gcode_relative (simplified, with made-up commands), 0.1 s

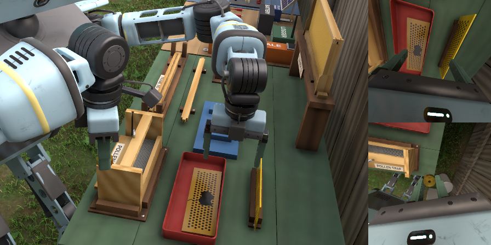R 440 -85 218, 0 0 -100, 73 -68 0, 28. L 571 184 116, 1 -1 -100, 91 42 0, 105. Base. Camera 855 -493 698, -43 70 -57, 82 57 8

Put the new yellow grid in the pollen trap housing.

T1 G91 G1 X0.0 Y0.0 Z0.0 A0.0 B0.0 C0.0 S0.0
T2 G91 G1 X4.5 Y2.6 Z-1.3 A0.1 B0.1 C0.1 S65.1
